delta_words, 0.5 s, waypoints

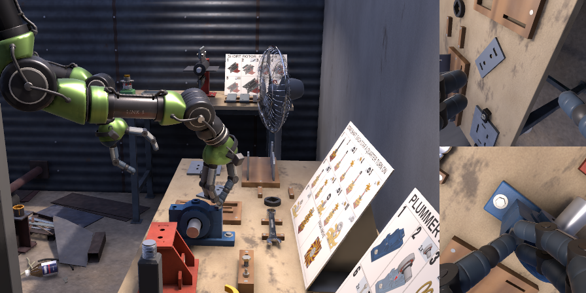R 1 431 1108, -1 100 0, -78 0 -63, 0, tips 0 -6 144, 12 10 147, -12 9 147. L -225 412 1375, 70 70 9, -69 71 -15, 80, tips 0 50 145, 12 -48 146, -12 -48 146. Base. Camera 1350, 0 27 96, 100 0 0

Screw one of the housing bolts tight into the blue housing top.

R right 1 up 20 away 1 tipaway 0 open 4t500495502i500500499m500500499 L right 0 tipaway 0 open 1t500500500i500500500m500500500 B500500500
